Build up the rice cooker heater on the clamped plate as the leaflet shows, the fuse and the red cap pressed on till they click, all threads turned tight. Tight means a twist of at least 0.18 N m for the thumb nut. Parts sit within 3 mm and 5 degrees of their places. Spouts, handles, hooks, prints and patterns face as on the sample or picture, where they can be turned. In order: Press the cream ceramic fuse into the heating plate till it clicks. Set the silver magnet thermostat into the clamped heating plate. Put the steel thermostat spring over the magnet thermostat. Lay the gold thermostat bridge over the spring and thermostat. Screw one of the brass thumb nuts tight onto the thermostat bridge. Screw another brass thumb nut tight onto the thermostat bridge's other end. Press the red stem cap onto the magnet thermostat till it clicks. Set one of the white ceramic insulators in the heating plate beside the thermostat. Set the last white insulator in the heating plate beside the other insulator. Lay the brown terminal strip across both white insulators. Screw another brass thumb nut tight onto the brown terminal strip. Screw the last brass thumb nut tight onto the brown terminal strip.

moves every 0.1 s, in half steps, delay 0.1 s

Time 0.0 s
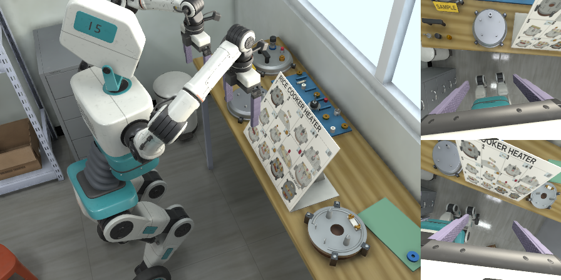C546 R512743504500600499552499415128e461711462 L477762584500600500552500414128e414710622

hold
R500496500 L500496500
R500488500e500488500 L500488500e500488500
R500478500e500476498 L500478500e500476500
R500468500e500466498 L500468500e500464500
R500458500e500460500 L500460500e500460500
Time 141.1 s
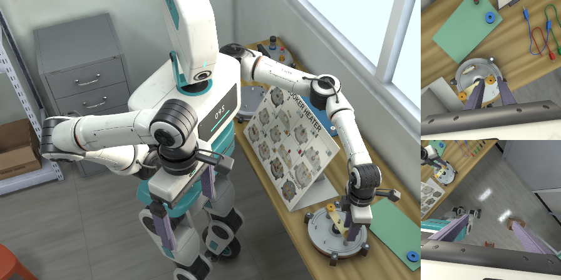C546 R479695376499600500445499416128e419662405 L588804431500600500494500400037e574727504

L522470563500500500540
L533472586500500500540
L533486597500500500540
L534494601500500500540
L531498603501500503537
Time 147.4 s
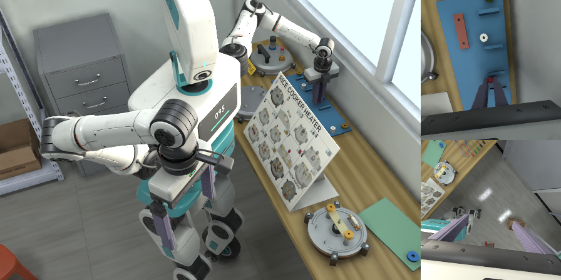C546 R479695376499600500445499416128e419662405 L596821598501600499595500532015e528728620

L515450423
L516462408
L518470402
L519474400
L519478399
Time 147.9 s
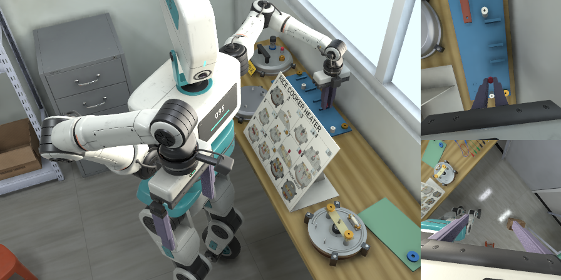C546 R479695376499600500445499416128e419662405 L601810573500600500595500532015e541727616

L519482399
L518484396
L518484396
L519486399
L519488399
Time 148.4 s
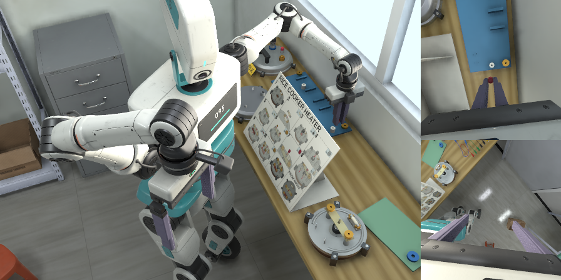C546 R479695376499600500445499416128e419662405 L606805545500600500595500532015e560724603

Re502500501 L520490397e566486430
L520490397
L520488397
L518492398
L518492398
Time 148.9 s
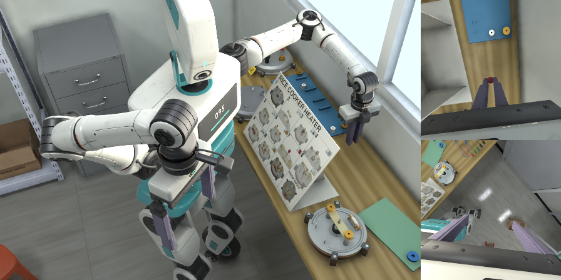C546 R479695376499600500445499416128e419662405 L611803517500600500595500532015e577721582

L516492397
L510494395
L504494395e526490405
Re501500498 L497496397e518492409
L490494397
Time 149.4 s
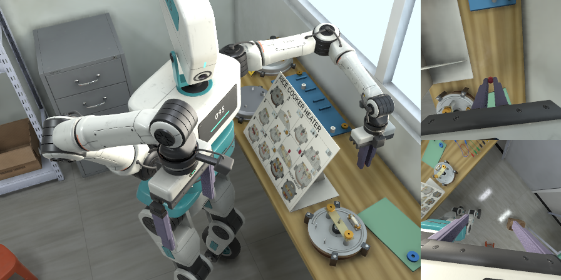C546 R479695376499600500445499416128e419662405 L613801488500600500595500532015e585720557

L479496399
L467498401
L458496404
L448496409
L438498418
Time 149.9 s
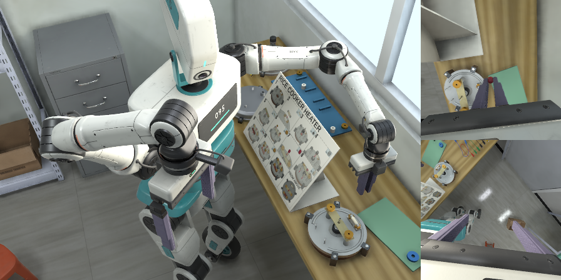C546 R479695376499600500445499416128e419662405 L603800461500600500595500532015e585720533

L432500424
L429500430
L436500437
L452502455
L470504472
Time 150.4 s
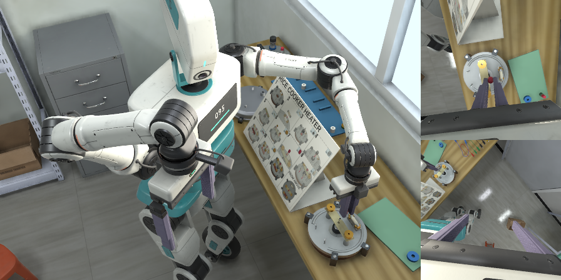C546 R479695376499600500445499416128e419662405 L586800444501600500595499532015e581721518

L486502486
hold
hold
hold
L502506501
L502512501502500501500
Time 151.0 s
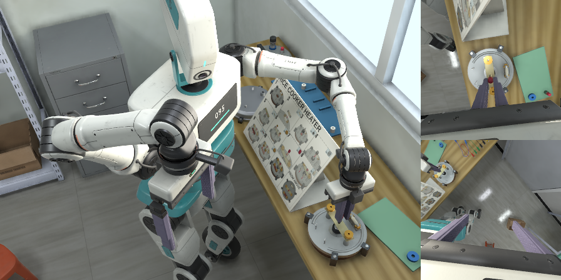C546 R479695376499600500445499416128e419662405 L584801442500600500595500532015e580721516

L500514500
L500514500
L500514500
L500510500
L500510500
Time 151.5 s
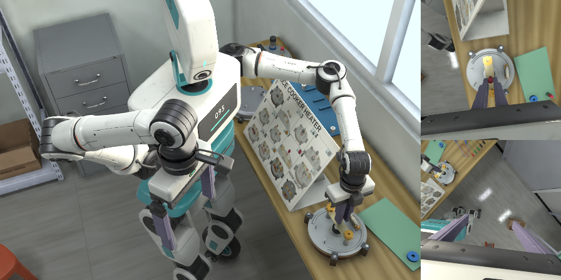C546 R479695376499600500445499416128e419662405 L584804442500600500595500532015e580723516

hold
hold
hold
hold
L500506500
L500512500e498500499
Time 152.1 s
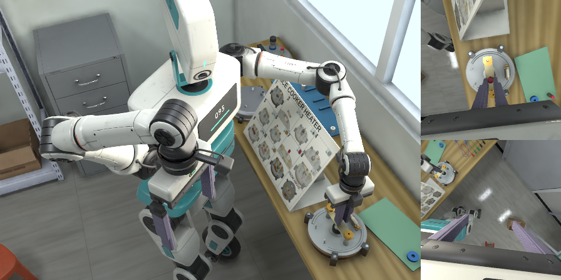C546 R479695376499600500445499416128e419662405 L584805442500600500595500532015e580724516

L500516500e499500497
L500522500
L500526500
L500532500
hold
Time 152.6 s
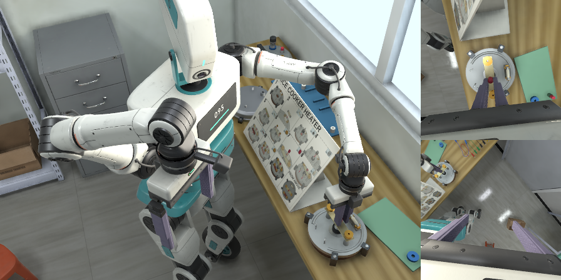C546 R478694376499600499445499416128e419662405 L584806442500600500595499532015e580723515

hold
L500534500
hold
L500532500
L500524500
L500516500
L500506500
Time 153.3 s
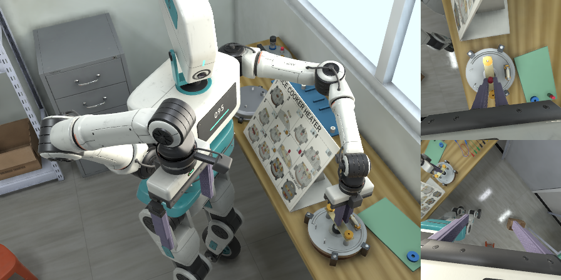C546 R478695376499600500445499416128e419662405 L584806442500600501595500532015e580723515

L500498500
L500496500
hold
hold
L500498500500500500510
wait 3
